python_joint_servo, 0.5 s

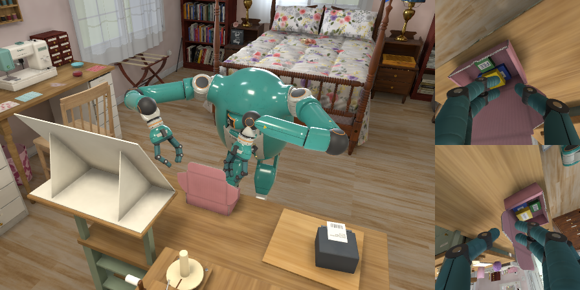R joints 77 75 -36 111 101 -74 -99, 510 -163 177, 16 52 -84, -89 45 11, 24, tips 0 -21 145, 12 20 146, -12 20 147. L joints 98 58 -60 126 77 -87 -32, 454 70 134, 27 -17 -95, 52 86 -1, 23, tips 0 20 145, 12 -20 146, -12 -19 146. Torso joints 403. Base. Camera 1393 394 884, -79 -33 -52, -39 92 1
right.servo_j([1.352, 1.305, -0.622, 1.934, 1.768, -1.296, -1.720])
right.gripper.move(0.024)
right.move_thumb(0.000, -0.021, 0.145)
right.move_index(0.012, 0.020, 0.146)
right.move_middle(-0.012, 0.020, 0.147)
left.servo_j([1.713, 1.017, -1.041, 2.194, 1.350, -1.514, -0.567])
left.gripper.move(0.023)
left.move_thumb(0.000, 0.020, 0.145)
left.move_index(0.012, -0.020, 0.146)
left.move_middle(-0.012, -0.019, 0.146)
torso.move(0.403)
base.move(0.000, 0.000, 0.000)

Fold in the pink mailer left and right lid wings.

right.servo_j([1.268, 1.226, -0.542, 1.793, 1.877, -1.260, -2.190])
right.move_index(0.012, 0.020, 0.147)
left.servo_j([1.541, 1.324, -0.857, 2.161, 1.563, -1.206, -1.307])
left.gripper.move(0.024)
left.move_thumb(0.000, 0.021, 0.146)
left.move_index(0.012, -0.020, 0.147)
left.move_middle(-0.012, -0.020, 0.147)
